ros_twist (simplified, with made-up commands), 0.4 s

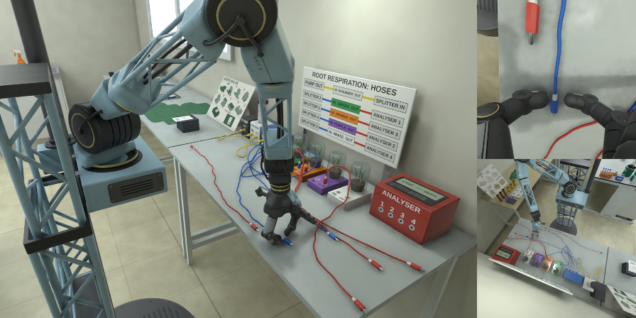R 492 -248 10, 7 -8 -99, 98 19 5, 21, tips 0 -23 158, 30 125 157, 0 21 160, -30 124 158. Base. Camera -23 -839 659, 46 78 -43, 86 -51 0

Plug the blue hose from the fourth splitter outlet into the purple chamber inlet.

twist: {linear: {x: 0.001, y: 0.001, z: -0.014}, angular: {x: 0.00, y: 0.00, z: 0.00}}
gripper: {position: 0.022}
thumb: {thumb_x: 0.000, thumb_y: 0.000, thumb_z: 0.000}
index: {index_x: 0.000, index_y: 0.000, index_z: 0.000}
middle: {middle_x: 0.000, middle_y: 0.000, middle_z: 0.000}
ring: {ring_x: 0.000, ring_y: 0.000, ring_z: 0.000}
cmd_vel: {linear: {x: 0.000, y: 0.000}, angular: {z: 0.000}}
